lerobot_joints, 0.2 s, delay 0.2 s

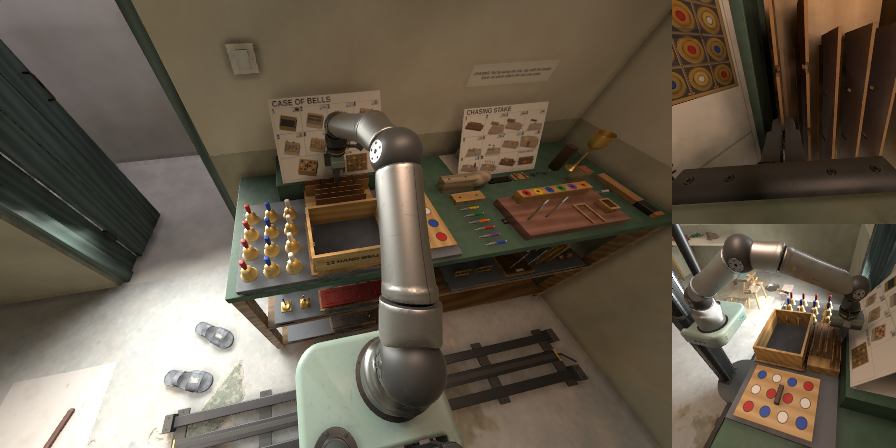R joints 11 53 23 64 -20 67 -79, 702 5 121, 0 0 -100, -100 0 0, 2. Torso joints 517. Camera 8 136 703, 62 -12 -78, -18 -98 0
{"j1.pos": 11.2, "j2.pos": 52.5, "j3.pos": 22.9, "j4.pos": 63.8, "j5.pos": -19.8, "j6.pos": 67.1, "j7.pos": -78.6, "grip.pos": 2, "t1.pos": 516.8}

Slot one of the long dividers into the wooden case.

{"j1.pos": 11.6, "j2.pos": 48.1, "j3.pos": 23.7, "j4.pos": 63.5, "j5.pos": -18.6, "j6.pos": 71.7, "j7.pos": -79.2, "grip.pos": 0, "t1.pos": 516.9}
